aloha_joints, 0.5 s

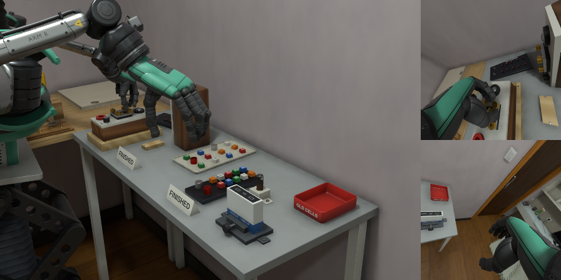R joints 84 138 -54 139 90 -74 48, 260 -478 343, 1 -1 -100, 77 -63 2, 60, tips 15 9 124, 21 84 125, 4 84 125, -12 85 122, -27 87 109. L joints 103 80 -112 127 45 -79 98, 441 342 128, 0 -2 -100, -74 -67 2, 24, tips 15 -27 124, 24 -67 125, 6 -66 125, -10 -40 66, -22 -39 60. Torso joints 264. Base. Camera -43 -1186 645, 43 82 -39, 88 -47 -3
[1.797, 1.390, -1.959, 2.214, 0.783, -1.378, 1.713, 0.25, 0.015, -0.027, 0.124, 0.024, -0.067, 0.125, 0.006, -0.066, 0.125, -0.010, -0.040, 0.066, -0.022, -0.039, 0.060, 1.458, 2.401, -0.937, 2.431, 1.567, -1.298, 0.831, 0.62, 0.015, 0.009, 0.124, 0.021, 0.084, 0.125, 0.004, 0.084, 0.125, -0.012, 0.085, 0.122, -0.027, 0.087, 0.109, 0.264, 0.000, 0.000, 0.000]

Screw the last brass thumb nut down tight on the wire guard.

[1.744, 1.023, -1.874, 1.867, 1.206, -1.883, 2.599, 0.26, 0.014, -0.026, 0.124, 0.024, -0.067, 0.125, 0.006, -0.067, 0.125, -0.010, -0.040, 0.066, -0.021, -0.039, 0.060, 1.459, 2.401, -0.931, 2.428, 1.572, -1.302, 0.829, 0.63, 0.015, 0.009, 0.124, 0.021, 0.085, 0.126, 0.004, 0.085, 0.125, -0.012, 0.085, 0.122, -0.027, 0.087, 0.109, 0.263, 0.000, 0.000, 0.000]
